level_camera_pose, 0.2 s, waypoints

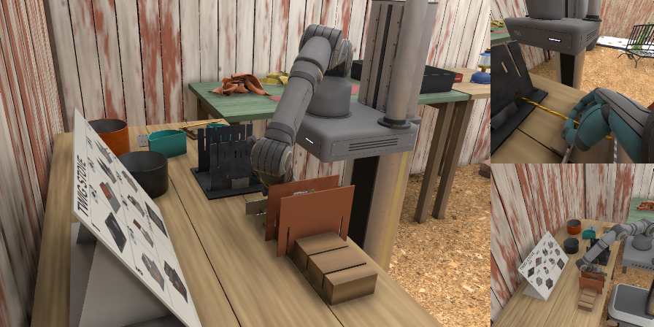R 76 456 839, -39 78 49, 89 19 40, 0, tips 15 31 90, 16 44 92, 5 38 52. Base. Camera 497, 1 41 91, 100 -3 0
R519614460461578549589519540000t500500500i500500500m500500500 B500500500

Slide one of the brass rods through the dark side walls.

R519614459461579548589519540000t501509495i502491494
